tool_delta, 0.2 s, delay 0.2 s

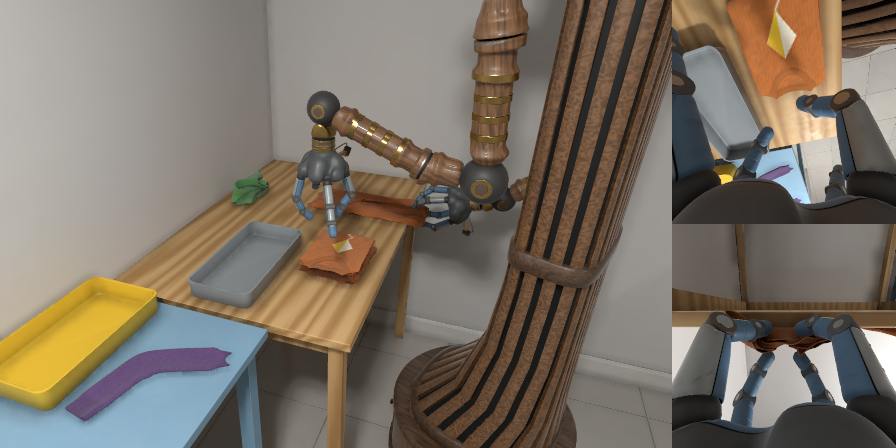R 309 757 1544, -90 31 32, -44 -67 -59, 51, tips 0 -36 177, 34 0 177, 0 34 177, -34 0 177. L -23 587 1170, 0 100 0, 98 0 19, 54, tips 0 37 179, 146 0 157, 0 -37 178, -142 0 161. Base. Camera 1580, 1 47 88, 100 -2 0

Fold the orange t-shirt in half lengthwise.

R502498501500500500475t500511497i486500495m500486495r514500495 L500500500500500500501t500500500i500500500m500500500r496500496 B500500500
